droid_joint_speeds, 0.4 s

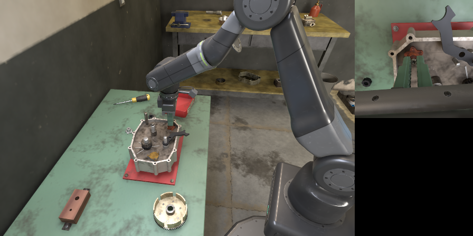R joints 3 44 80 0 55 -24, 591 -94 122, 0 0 -100, -36 93 0, 9. Torso joints 448. Camera 278 477 676, 34 -69 -64, -90 -43 -1

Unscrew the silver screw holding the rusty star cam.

[0.00, 0.00, -0.01, 0.01, 0.01, -1.99, 1.00, 0.000]
